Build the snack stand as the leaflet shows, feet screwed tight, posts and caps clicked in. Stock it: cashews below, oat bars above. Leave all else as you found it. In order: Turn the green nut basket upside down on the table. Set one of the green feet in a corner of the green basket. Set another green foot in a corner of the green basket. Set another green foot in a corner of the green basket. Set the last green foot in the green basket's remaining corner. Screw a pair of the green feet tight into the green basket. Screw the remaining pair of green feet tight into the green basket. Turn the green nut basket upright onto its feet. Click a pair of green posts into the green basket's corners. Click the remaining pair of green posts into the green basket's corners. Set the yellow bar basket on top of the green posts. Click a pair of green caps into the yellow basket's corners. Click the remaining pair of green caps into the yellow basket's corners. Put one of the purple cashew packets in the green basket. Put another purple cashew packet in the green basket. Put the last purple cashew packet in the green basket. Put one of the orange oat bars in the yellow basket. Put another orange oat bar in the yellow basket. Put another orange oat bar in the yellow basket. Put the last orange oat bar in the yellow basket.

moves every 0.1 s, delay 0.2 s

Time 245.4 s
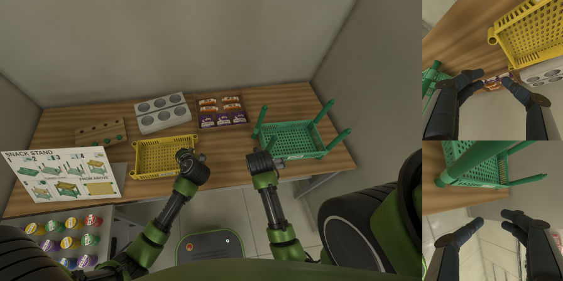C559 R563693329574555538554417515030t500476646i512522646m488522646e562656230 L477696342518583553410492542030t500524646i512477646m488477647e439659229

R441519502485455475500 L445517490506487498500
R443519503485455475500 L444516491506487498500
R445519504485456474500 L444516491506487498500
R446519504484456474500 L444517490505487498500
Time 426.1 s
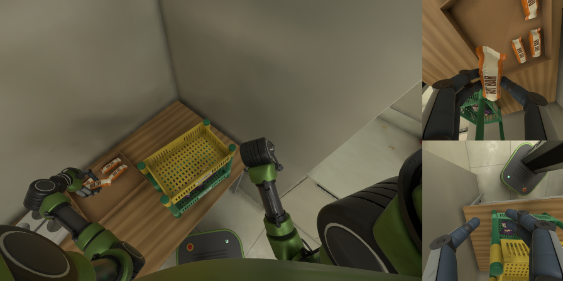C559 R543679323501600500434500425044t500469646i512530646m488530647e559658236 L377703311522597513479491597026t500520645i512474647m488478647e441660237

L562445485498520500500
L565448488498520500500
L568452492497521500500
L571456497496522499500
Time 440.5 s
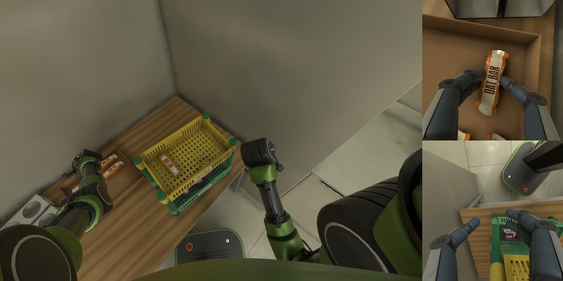C559 R543679323500600500434500425044t500469646i512530646m488530647e559658236 L337740323470587460420500560027t500521646i512480647m488474647e412644277

L500479498
L501471498
L502470498
L502475499
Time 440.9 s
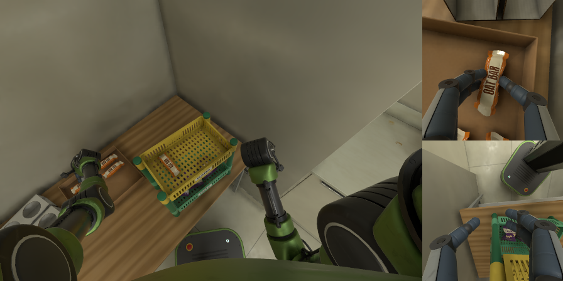C559 R543679323501600500434500425044t500469646i512530646m488530647e559658235 L337736323470587460420500560024t500519646i512481647m488474647e415647273

L502484499
hold
hold
hold
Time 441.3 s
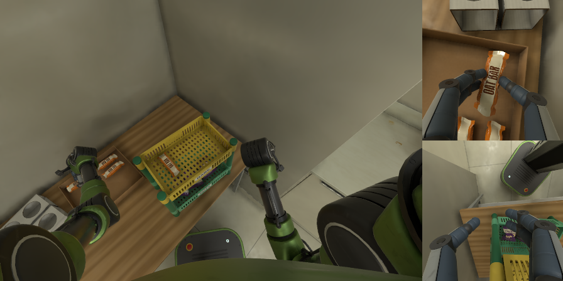C559 R543679323501600500434500425044t500469646i512530646m488530647e559658236 L337729323470587460420500560024t500519646i512481647m488474647e417649270

hold
hold
L507495500506493496500
L514490502512486491500
L523483506519476485500
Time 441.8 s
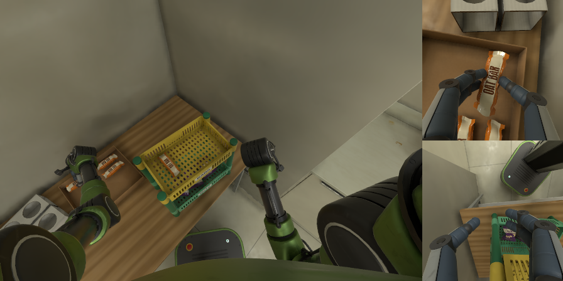C559 R543679323501600500434500425044t500469646i512530646m488530647e559658236 L338729323470587460420500560024t500519646i512481647m488474647e418649270

L530476509524469481500
L536470512527464479500
L540466514527461479500
L543462517527460479500
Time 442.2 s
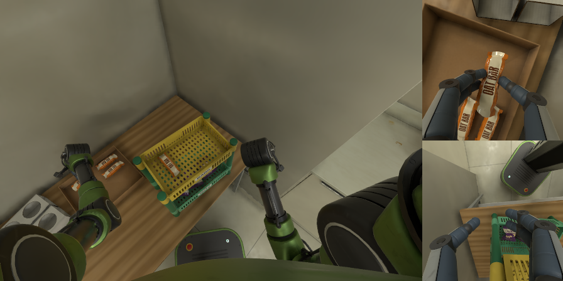C559 R543679323501600500434500425044t500469646i512530646m488530647e559658236 L345724325493597475407503537024t500519646i512481647m488475647e419651266

L545459518526459479500
L546455519526458479500
L548452519525457479500
L550449519524456479500
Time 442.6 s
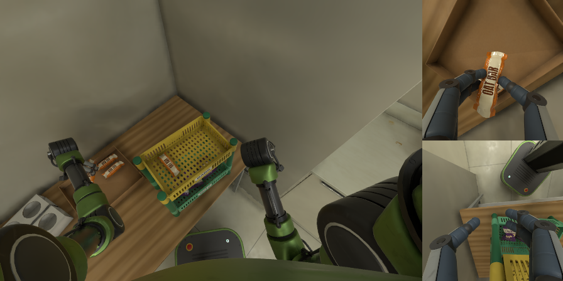C559 R543679323501600500434500425044t500469646i512530646m488530647e559658236 L359712332519598508402519497024t500519646i512481647m488475647e422654261

L551447518522456479500
L553445517521456478500
L554444516520456477500
L554444515519456476500
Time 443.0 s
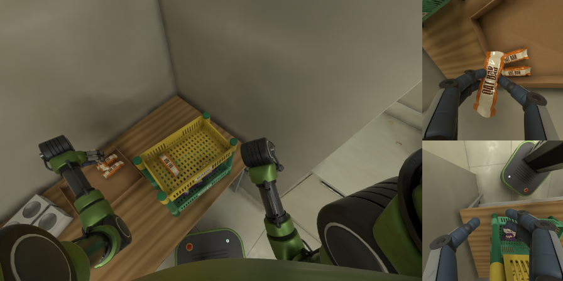C559 R543679323501600500434500425044t500469646i512530646m488530647e559658236 L375696339526585545419545462024t500519646i512481647m488475647e429657254

L555444513518456476500
L556445510516455475500
L557446508515455474500
L557448506514456473500
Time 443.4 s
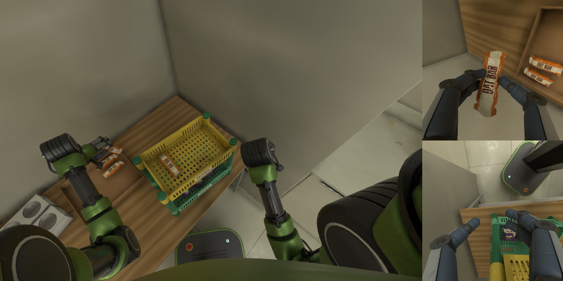C559 R543679323501600500434500425044t500469646i512530646m488530647e559658236 L392678345516567573458571444024t500519646i512481647m488475647e437659247

L557451504512456472500
L557455502511457470500
L558459500509457469500
L558464498508458468500
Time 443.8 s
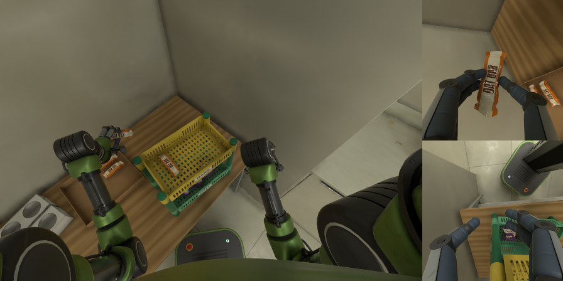C559 R543679323501600500434500425044t500469646i512530646m488530647e559658236 L409661348493553584509585448023t500519646i512481647m488475647e441660241

L558469496506458468500
L558476493505458467500
L558481491504459466500
L558488489502459465500
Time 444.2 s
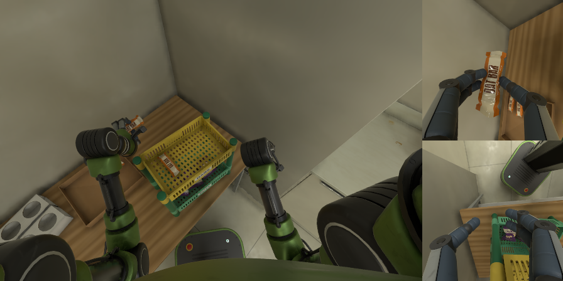C559 R543679323501600500434500425044t500469646i512530646m488530647e559658236 L427650348471552580557577471023t500519646i512481647m488475647e443660241

L558495487501459464500
L556502483500460464500
L554509480499460464500
L551516477499460464500
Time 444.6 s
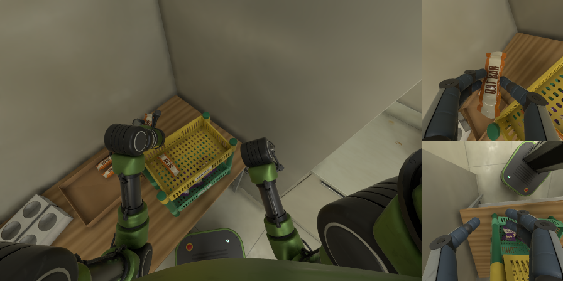C559 R543679323501600500434500425044t500469646i512530646m488530647e559658236 L445646345458563565587549508023t500519646i512481647m488475647e445659243

L547521474498460465500
L538523474498465469500
L528521476499471475500
L517515484500481483500
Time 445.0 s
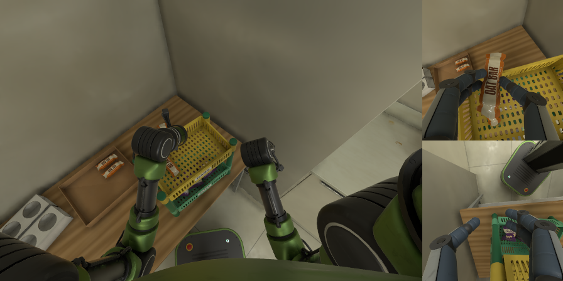C559 R543679323500600500434500425044t500469646i512530646m488530647e559658236 L461652338461580546587515547023t500518646i512481647m488475647e445660241

hold
L503503496
hold
hold
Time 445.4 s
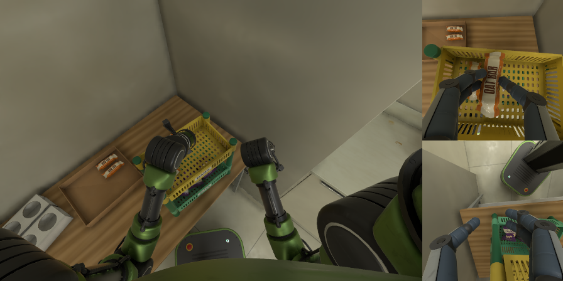C559 R543679323500600500434500425044t500469646i512530646m488530647e559658236 L467657333468586538576500564023t500518646i512481647m488475647e444660237

hold
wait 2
L498500498
hold
hold
